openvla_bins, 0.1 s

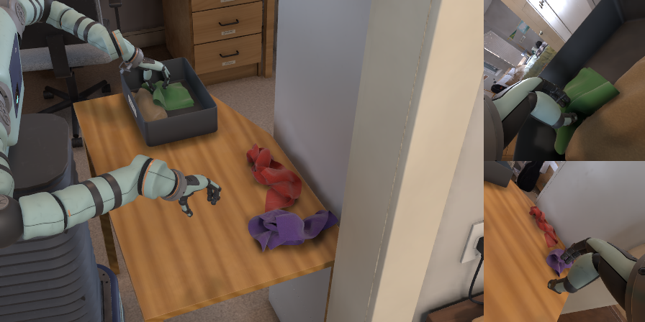R -92 99 1348, 13 70 70, 79 -50 35, 44, tips 13 11 104, 18 68 105, 3 68 105. L -264 -236 1936, 10 75 66, -93 31 -21, 23, tips 13 -22 104, 18 -57 106, 3 -57 105. Base. Camera 1877, 0 -78 -63

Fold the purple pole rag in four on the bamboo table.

128 128 128 128 128 128 141 128 128 128 128 128 128 128 128 128 125 127 125 128 128 128 96 128 131 128 128 124 128 128 124 128 128 128 128
